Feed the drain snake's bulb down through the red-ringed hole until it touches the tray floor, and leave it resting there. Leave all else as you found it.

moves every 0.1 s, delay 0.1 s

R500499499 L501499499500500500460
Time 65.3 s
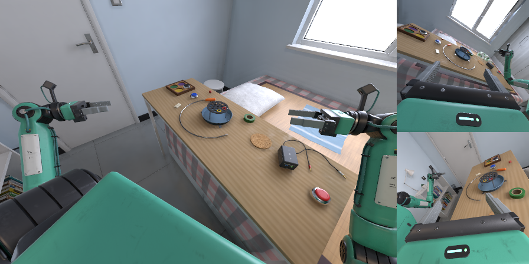C545 R573571343413520546550533580110e613627254 L406577370589513544546466418110e374631277

L508500498501502501460
L520502498502504503460
L534505498502506505460
L545506497503509507465
L551506496504511508500
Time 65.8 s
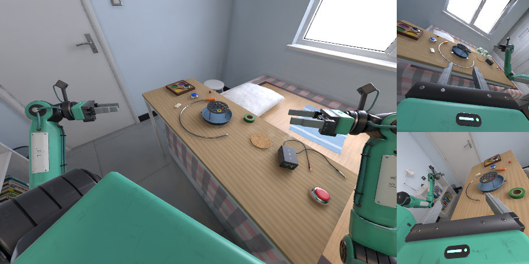C545 R573571343413520546550533580110e613627254 L421580370592518536540472413035e374631279

L552505496504511508500
L552504496503511508500
R501499498 L551504496503511508500
L551505497504511508500
L551505497504512509500
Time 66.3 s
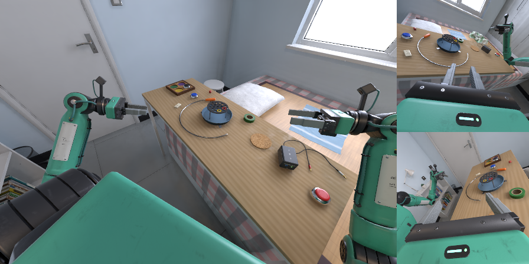C545 R573571343413520546550533580110e613627254 L450583369594531518523484404035e372625291

L551507497504512509500
L551508498505512509500
L549511498505512509500
L548515499504512509500
L546520500504512509500
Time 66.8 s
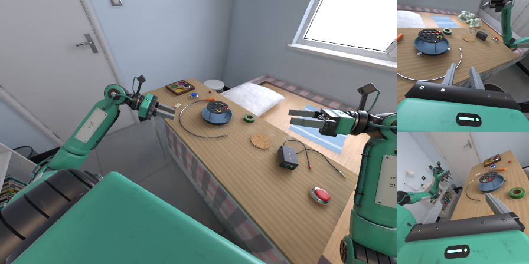C545 R573571343413520546550533580110e613627254 L478590368589546499502494400035e370611313

L544523500504512509500
L542527501504512508500
L540531501504511508500
L532528501504509507500
L521521501503506505500
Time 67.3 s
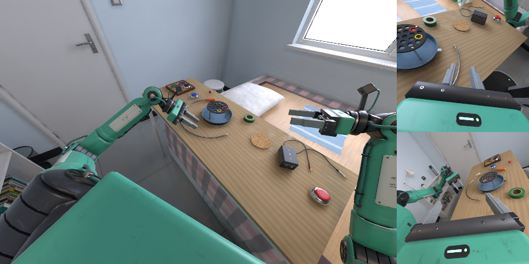C545 R573571343413520546550533580110e613627254 L499605369579560485481499402035e385611331

L511512500501503502500
hold
hold
L500499499501500500500
hold
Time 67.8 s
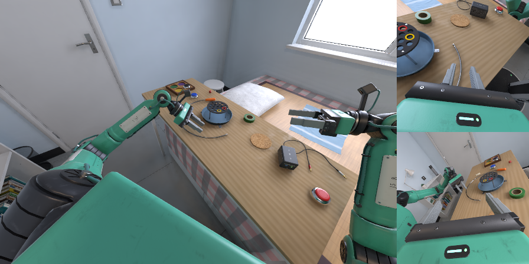C545 R573571343413520546550533580110e613627254 L502609369577562483478500402035e388612332

L501500499
L503505499
L505511498
L506517498500499500500
L506522498e505513493
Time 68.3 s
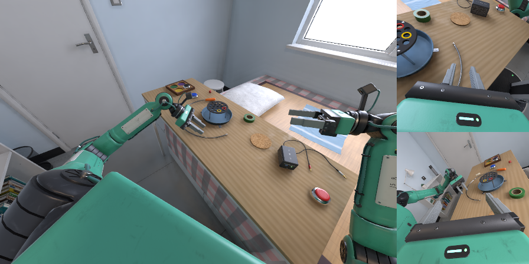C545 R573571343413520546550533580110e613627254 L504614369577562484479500402035e389614331

L504523497500499500500
L503521498
L502514498
L501507499
hold
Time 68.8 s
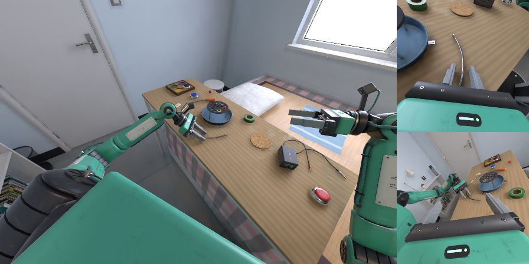C545 R573571343413520546550533580110e613627254 L506623369577561484480501402035e390619328

hold
L500502499500499501465
L500501499
L500501499499500501500
hold
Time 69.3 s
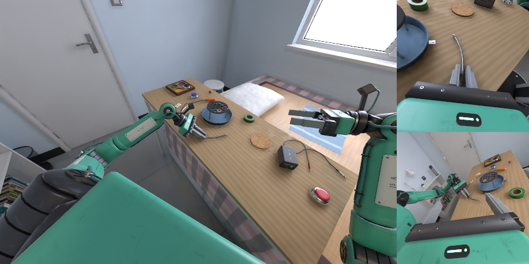C545 R573571343413520546550533580110e613627254 L505623369577561485480500402004e390619328

hold
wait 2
L501488499
L502475500500499501500
L503463503499495504500
L504456506498490507500
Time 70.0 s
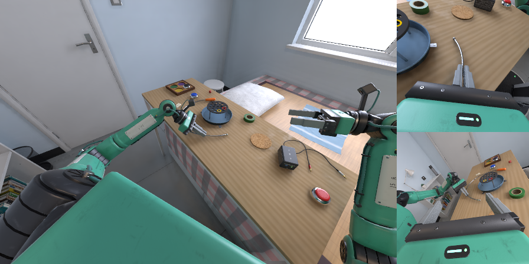C545 R573571343413520546550533580110e613627254 L506616369576563485482499402004e391615332

L506455508498487508500
L508458509497486509500
L509460511497486509500
L511462513497486510500
L512465514497485510500e536479529
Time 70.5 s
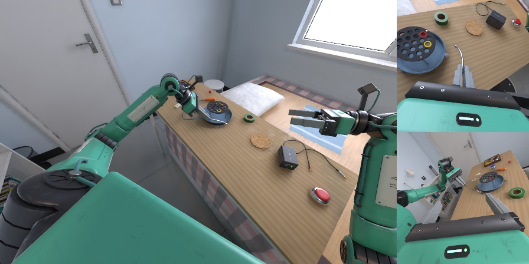C545 R573571343413520546550533580110e613627254 L510593374567574500508493401004e403602349

L513469514497485510500
L513474514497485510500
L513477514497485509500
L513481515497486509500e529471518
L513485515497486510500e524466516
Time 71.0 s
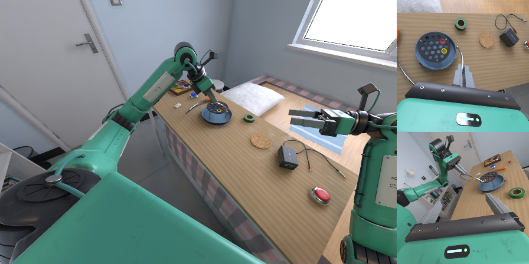C545 R573571343413520546550533580110e613627254 L517578383550586511537490408004e421588361

L512489514498485510500e521466513
L512492513498485509500e520469510
L511496513497485509500e521469509
L511499512497486510500e520471507
L509502511497486510500e520474505
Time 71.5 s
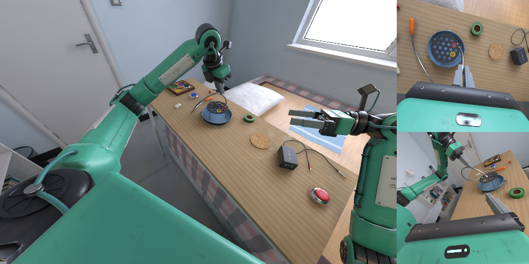C545 R573571343413520546550533580110e613627254 L524574391529594516563494423004e433570367

L508503509498486509500e517477503
L505504507498490507500e513482502
L504503504499494504500e509490501
L502501502500497502500e507495501
Re499500501
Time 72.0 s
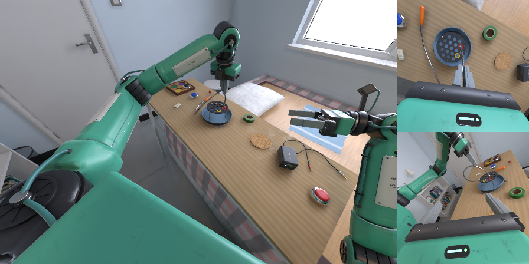C545 R573571343413520546550533580110e613627254 L528577396513598516577500436004e438561367

Le503502500
hold
hold
hold
hold
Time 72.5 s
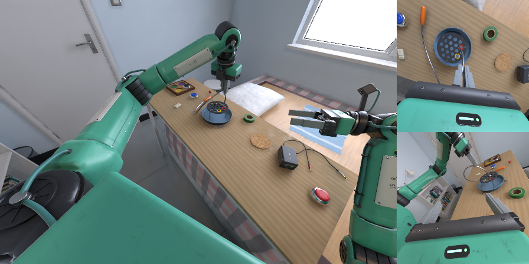C545 R573571343413520546550533580110e613627253 L528577396513598517577500436004e439562367

L501504496e500500500
L503509494e499499500
L502508496e498497500
L500506498e498497500
L499508499e499501500
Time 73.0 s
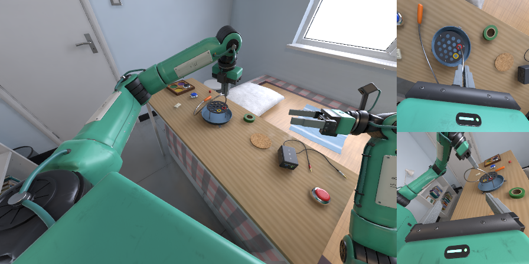C545 R573571343413520546550533580110e613627254 L529580395513598517577501436004e437560367

L499511499e499504500
L498514501501500498500
L497515502503500496500
R499499499 L496516503506500495500
L495517503507500494500
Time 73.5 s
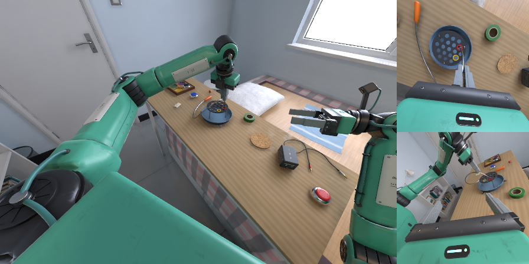C545 R573571343413520546550533580110e613627254 L528587396517597520577500436004e432565367

L496517503507500494500
L498516505508500494500
L501515506507500494500
L503513507505500495500
L504511508503500497500
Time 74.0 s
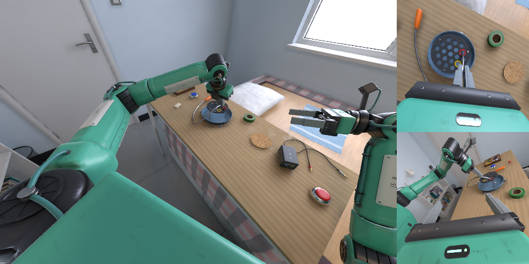C545 R573571343413520546550533580110e613627254 L527597399527590533577500436004e424572365

L506509508502500499500
L508508508
L507507508
L504504505
hold
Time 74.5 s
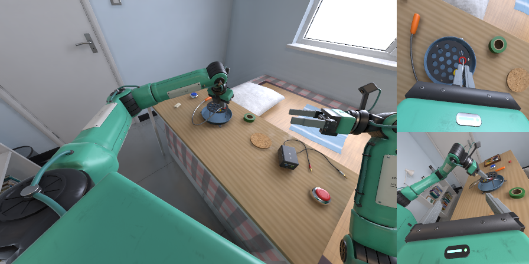C545 R573571343413520546550533580110e613627254 L531602404528589535577500437004e427574365

hold
L500499499501500500540
L500499499500500500540
L500499499500500500540
L500498499500500500522
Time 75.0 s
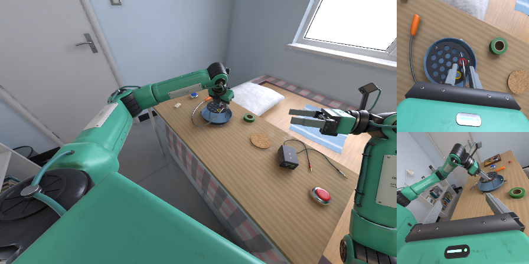C545 R573571343413520546550533580110e613627254 L531602404529589535577500437050e427574365

hold
L500499499
L500498499501500499500
L499489498504500497500
L498477498507500494500
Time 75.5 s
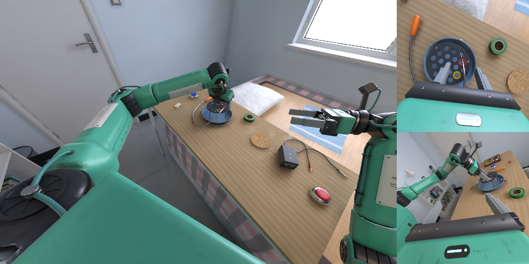C545 R573571343413520546550533580110e613627254 L531601404530588536577500437061e426573365

L495466494510500491500
L491459488513500490500
L486457482513500490500
L483459479512500490500
L484467480509500492500
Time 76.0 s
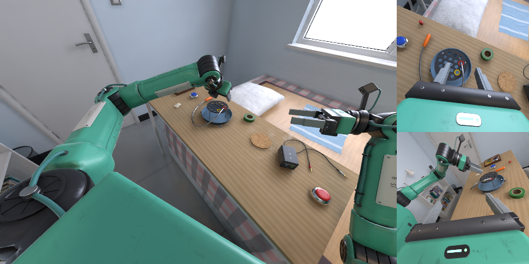C545 R573571343413520546550533580110e613627254 L526581398544572554577500437061e413570362

L487476483506500495500
L493487490504500497500
hold
hold
hold
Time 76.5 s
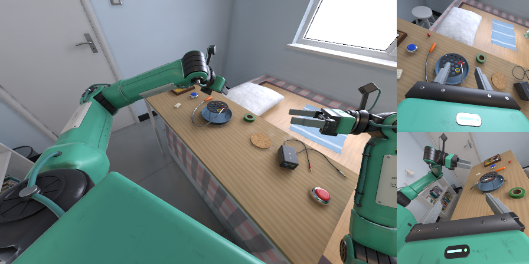C545 R573571343413520546550533580110e613627254 L521573392549564560577500437061e408569361

hold
hold
hold
hold
hold
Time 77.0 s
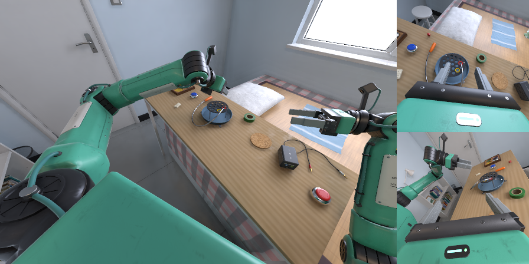C545 R573571343413520546550533580110e613627254 L521573392549564560577500437061e408569361

hold
hold
hold
hold
hold
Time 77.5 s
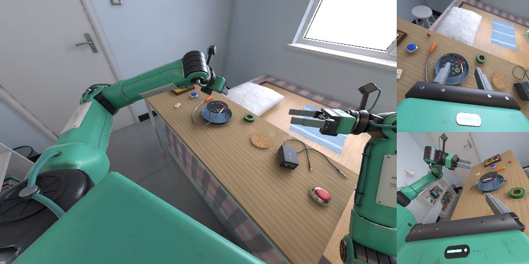C545 R573571343413520546550533580110e613627254 L521573392549564560577500437061e408569361

done
